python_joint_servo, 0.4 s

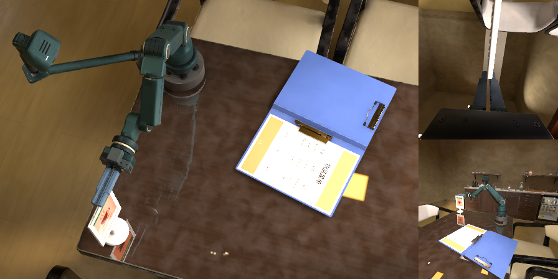R joints 39 42 90 17 -40 -13, 375 -408 229, 64 -76 -5, 76 65 0, 6. Camera 1002 -355 1619, -41 17 -89, 48 88 -5
arm.servo_j([0.676, 0.726, 1.570, 0.302, -0.702, -0.223])
arm.gripper.move(0.006)

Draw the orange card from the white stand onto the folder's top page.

arm.servo_j([0.676, 0.740, 1.574, 0.297, -0.719, -0.219])
arm.gripper.move(0.008)
